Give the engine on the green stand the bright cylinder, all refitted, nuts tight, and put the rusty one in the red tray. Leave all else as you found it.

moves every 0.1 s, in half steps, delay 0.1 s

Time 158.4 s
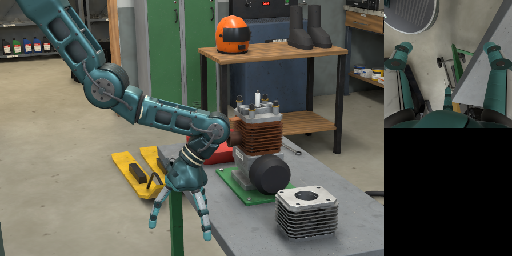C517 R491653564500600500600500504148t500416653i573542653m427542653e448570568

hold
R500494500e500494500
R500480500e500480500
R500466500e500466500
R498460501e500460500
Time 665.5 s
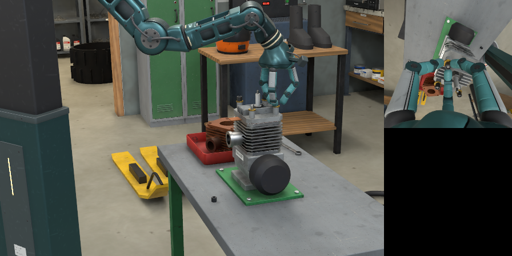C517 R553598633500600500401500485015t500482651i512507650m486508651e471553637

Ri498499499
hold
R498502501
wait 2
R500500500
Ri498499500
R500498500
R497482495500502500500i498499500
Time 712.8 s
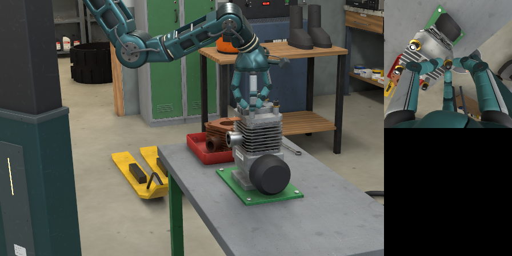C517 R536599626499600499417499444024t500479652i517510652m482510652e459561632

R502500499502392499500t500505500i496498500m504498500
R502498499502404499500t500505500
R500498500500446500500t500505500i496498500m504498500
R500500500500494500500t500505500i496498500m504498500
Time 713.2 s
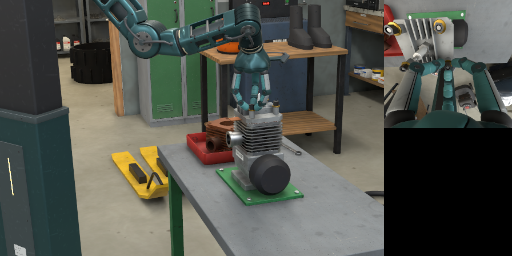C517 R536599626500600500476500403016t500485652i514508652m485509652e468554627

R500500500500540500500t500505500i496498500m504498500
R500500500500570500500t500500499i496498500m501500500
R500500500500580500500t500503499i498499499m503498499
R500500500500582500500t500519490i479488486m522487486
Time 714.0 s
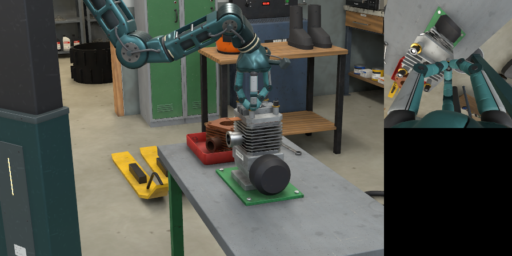C517 R537599626500600500407500464006t500492651i510506652m487507653e459561632

R495498503500540500500t500505498i492495496m509495496
Rt500498501i501500500m500500501
R495500503500502500500t500497500i501501500m499501500
Rt500498499i501501499m498501499
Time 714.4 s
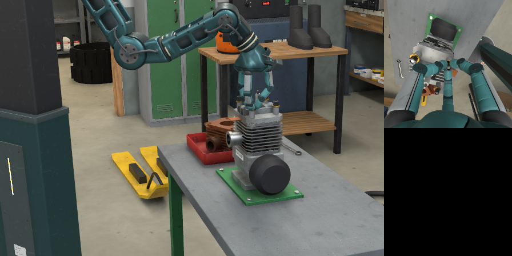C517 R536599626500600500401500489010t500489652i512507653m487508654e457562635

Rt500498499i501501499m498501499
R500500500t500493500i506503500m494503500
Rt500491501i506504500m496503500
Rt500494501
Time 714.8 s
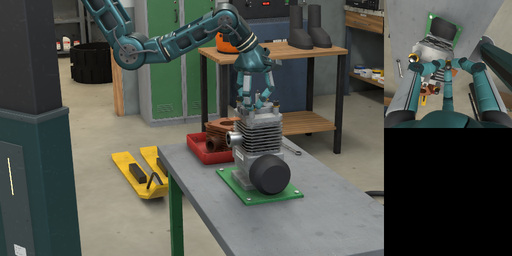C517 R536599626500600500401500489020t500483651i515509652m483510653e457562635

Ri502501500
hold
hold
R500482500
R496466500t500497500i503502500m497502500
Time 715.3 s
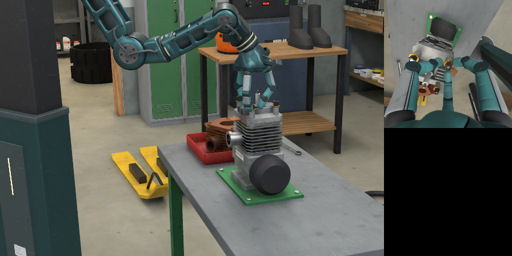C517 R536598626500600500401500488026t500479652i519511652m481511652e457562635

R480464502t500493500i506503500m494503500
R462472506
R441480509
R424486512
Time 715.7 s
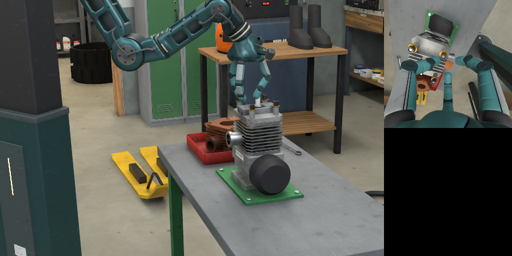C517 R530591627500600500401500488038t500472652i523514652m477514652e456563635

R417490512
R415492513
R417492512
R421492512
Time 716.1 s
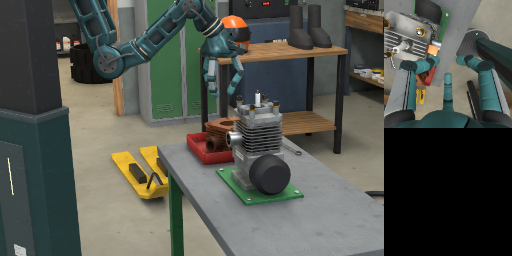C517 R512589629501600500401501488040t500472652i524514652m476514653e443569637

R436494510
R453496507
R474498504
hold
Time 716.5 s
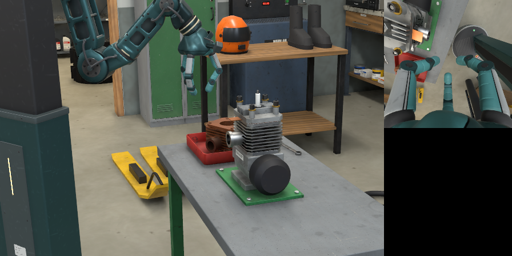C517 R499588631500600500401500488040t500472652i524514652m476514653e432572639

hold
hold
hold
hold
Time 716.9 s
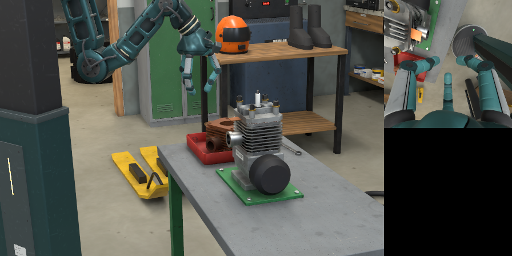C517 R499588631500600500401500488040t500472652i524514652m476514653e431572639

hold
hold
hold
hold
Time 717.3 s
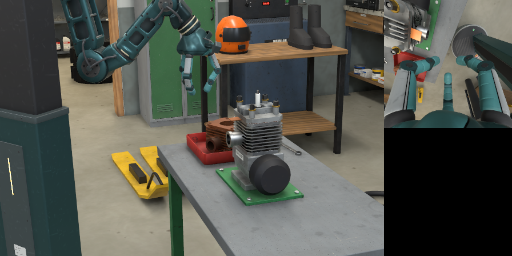C517 R499588631500600500401500488040t500472652i524514652m476514653e431572639

hold
hold
hold
hold
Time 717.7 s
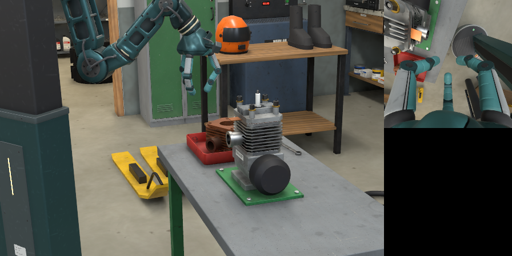C517 R499588631500600500401500488040t500472652i524514652m476514653e431572639

done
